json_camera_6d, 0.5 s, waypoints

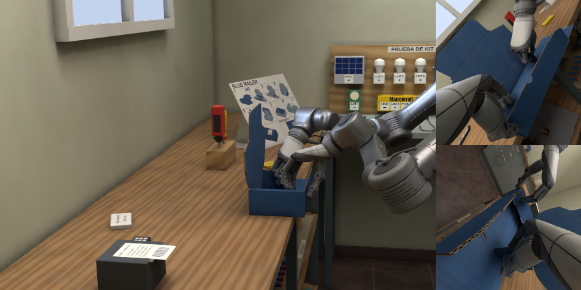R 182 118 1965, -48 83 29, -21 21 -95, 0, tips 18 41 121, 20 55 121, 7 49 66, -11 47 60. L 227 123 1749, -27 95 13, 76 29 -58, 40, tips 13 -18 134, 25 -76 135, 7 -73 135, -11 -77 132. Base. Camera 566, -3 -98 -21
{"right": {"position": [0.182, 0.118, 1.965], "rotation": [0.853, 0.516, -0.075, -0.212, 0.212, -0.954], "gripper": 0.000, "thumb": [0.018, 0.041, 0.121], "index": [0.020, 0.055, 0.121], "middle": [0.007, 0.049, 0.066], "ring": [-0.011, 0.047, 0.060]}, "left": {"position": [0.227, 0.123, 1.749], "rotation": [0.594, 0.061, 0.802, 0.758, 0.292, -0.584], "gripper": 0.040, "thumb": [0.013, -0.018, 0.134], "index": [0.025, -0.076, 0.135], "middle": [0.007, -0.073, 0.135], "ring": [-0.011, -0.077, 0.132]}, "base": [0.000, 0.000, 0.000]}

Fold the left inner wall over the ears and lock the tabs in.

{"right": {"position": [0.182, 0.130, 1.967], "rotation": [0.866, 0.493, -0.082, -0.211, 0.211, -0.955], "gripper": 0.001, "thumb": [0.021, 0.063, 0.112], "index": [0.024, 0.038, 0.111], "middle": [0.007, 0.049, 0.068], "ring": [-0.011, 0.046, 0.060]}, "left": {"position": [0.230, 0.134, 1.746], "rotation": [0.634, 0.030, 0.772, 0.751, 0.213, -0.625], "gripper": 0.063, "thumb": [0.013, -0.012, 0.134], "index": [0.024, -0.090, 0.135], "middle": [0.007, -0.091, 0.135], "ring": [-0.012, -0.097, 0.131]}, "base": [0.000, 0.000, 0.000]}
